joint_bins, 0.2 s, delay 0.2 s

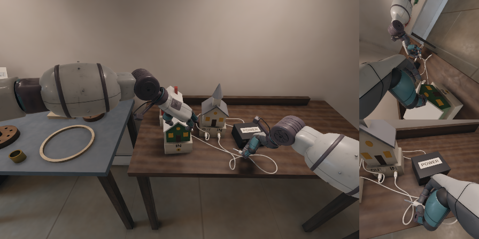R joints 33 61 -34 108 55 -69 79, 612 -337 67, -9 53 -85, 76 -51 -40, 0, tips 25 43 133, 27 69 136, 9 56 79. L joints 98 36 -97 103 90 -43 -47, 672 -46 221, 42 -4 -90, 24 97 7, 51, tips 21 -22 153, 29 -94 154, 6 -94 154. Torso joints 552. Base. Camera 135 -6 702, 76 -6 -64, -8 -100 0

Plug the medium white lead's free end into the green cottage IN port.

131 112 121 135 106 106 169 0 128 128 128 128 128 128 128 128 128 127 122 134 112 148 113 107 110 128 128 128 128 128 128 128 128 128 129 128 128 128
